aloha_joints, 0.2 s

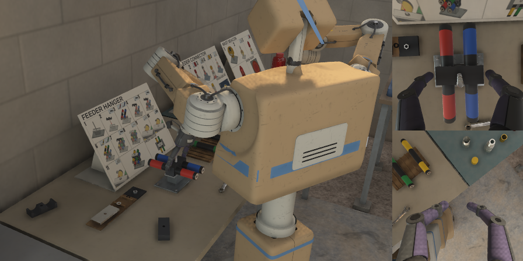R joints 130 59 -120 129 -76 -2 -103, 382 -372 241, 34 -6 -94, -18 -98 0, 35, tips 0 -26 146, 0 25 146. L joints 102 -3 -126 95 -63 -6 -53, 416 129 86, 27 16 -95, 50 -87 0, 101, tips 0 62 146, 0 -55 147. Torso joints 589. Base. Camera -832 856 894, 76 -49 -43, -53 -85 4
[1.780, -0.050, -2.204, 1.655, -1.106, -0.111, -0.931, 0.80, 0.000, 0.062, 0.146, 0.000, -0.055, 0.147, 2.267, 1.028, -2.098, 2.249, -1.335, -0.034, -1.797, 0.27, 0.000, -0.026, 0.146, 0.000, 0.025, 0.146, 0.589, 0.000, 0.000, 0.000]

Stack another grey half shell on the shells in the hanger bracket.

[1.780, -0.050, -2.204, 1.656, -1.106, -0.112, -0.931, 0.84, 0.000, 0.061, 0.146, 0.000, -0.062, 0.147, 2.267, 1.028, -2.098, 2.249, -1.335, -0.035, -1.797, 0.27, 0.000, -0.026, 0.146, 0.000, 0.026, 0.146, 0.589, 0.000, 0.000, -0.001]
